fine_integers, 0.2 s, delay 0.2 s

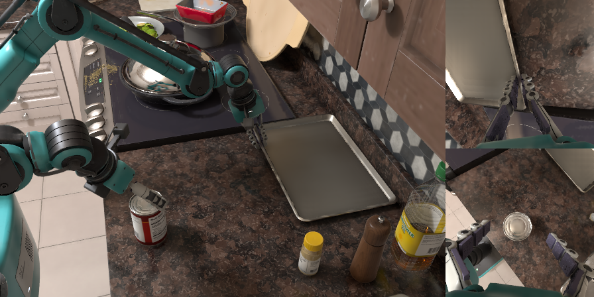R 393 -58 151, 38 33 -86, 66 -76 0, 116. L 746 193 22, 32 0 -95, -95 0 -32, 8. Camera 395 -735 828, 19 74 -65, 97 -25 0
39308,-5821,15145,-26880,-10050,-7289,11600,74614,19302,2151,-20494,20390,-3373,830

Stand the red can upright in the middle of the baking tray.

39537,-4561,10164,-26885,-10054,-7283,10300,74904,19624,2082,-20529,20302,-3373,0
